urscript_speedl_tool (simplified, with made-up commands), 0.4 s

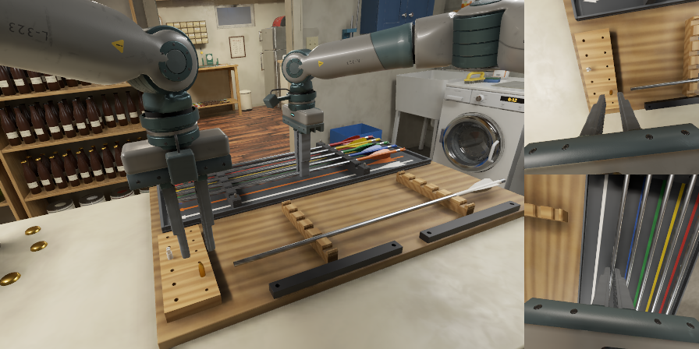R 84 320 704, 0 100 -1, -35 1 94, 8. L -119 273 359, 0 100 0, 94 0 35, 26. Base. Camera 373, -3 42 91, 100 7 0

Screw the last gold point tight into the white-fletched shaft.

right: speedl(in_tool([0.000, 0.000, -0.003, 0.01, 0.00, 0.00]), a=5)
right: rq_move(220)
left: speedl(in_tool([0.000, 0.000, 0.000, 0.00, 0.00, 0.00]), a=5)
left: rq_move(203)
set_base([0.000, 0.000, 0.000])
